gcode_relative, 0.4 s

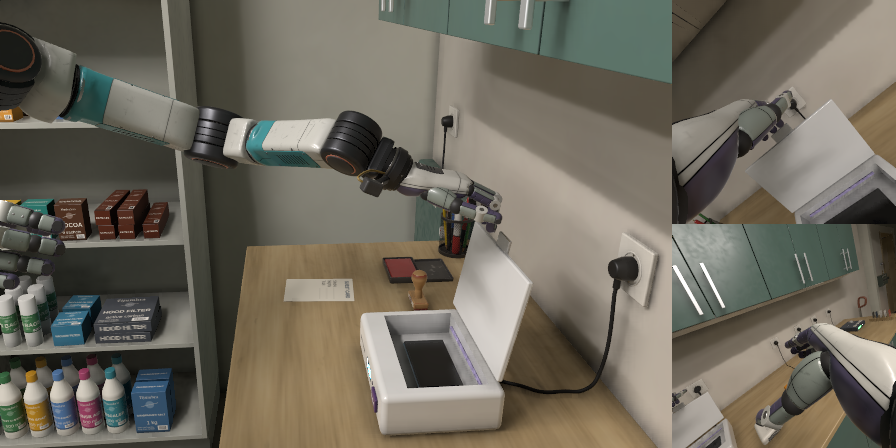R 462 37 402, 39 83 -39, 91 -30 27, 93, tips 15 -10 122, 21 103 119, 4 105 123, -13 105 119, -28 101 98. L 589 579 258, 28 24 -93, -71 -59 -37, 0, tips 64 -96 80, 24 -88 110, 5 -93 116, -13 -87 111, -33 -77 96. Camera 971 -171 592, -60 72 -35, 77 64 0

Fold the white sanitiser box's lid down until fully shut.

T1 G91 G1 X-0.7 Y-0.4 Z0.1 A0.0 B0.0 C-0.2 S93.1
T2 G91 G1 X29.5 Y26.8 Z-10.3
